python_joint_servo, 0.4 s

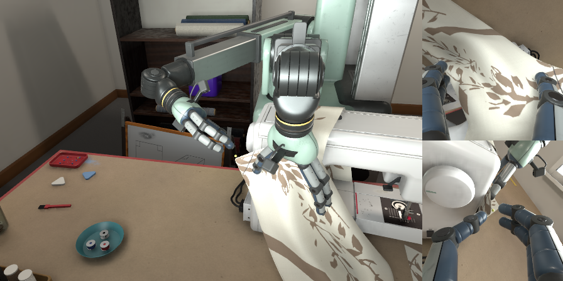R joints -61 88 256 70 -89 -33, 182 536 236, -81 47 -34, 27 83 49, 17, tips 0 -17 145, 12 16 146, -12 17 146. L joints 90 101 72 -1 -114 60, 42 601 193, -2 -22 -97, 87 -48 9, 126, tips 0 74 146, 12 -74 147, -12 -74 147. Torso joints 589. Camera 60 1096 573, 23 -84 -50, -97 -24 -4
right.servo_j([-1.059, 1.544, 0.256, 1.221, -1.551, -0.577])
right.gripper.move(0.017)
right.move_thumb(0.000, -0.017, 0.145)
right.move_index(0.012, 0.016, 0.146)
right.move_middle(-0.012, 0.017, 0.146)
left.servo_j([1.575, 1.762, 0.072, -0.023, -1.984, 1.045])
left.gripper.move(0.126)
left.move_thumb(0.000, 0.074, 0.146)
left.move_index(0.012, -0.074, 0.147)
left.move_middle(-0.012, -0.074, 0.147)
torso.move(0.589)

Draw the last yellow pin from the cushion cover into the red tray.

right.servo_j([-1.066, 1.542, 0.262, 1.220, -1.567, -0.588])
right.move_thumb(0.000, -0.018, 0.145)
right.move_index(0.012, 0.017, 0.146)
left.servo_j([1.575, 1.762, 0.071, -0.024, -1.984, 1.040])
left.move_thumb(0.000, 0.076, 0.145)
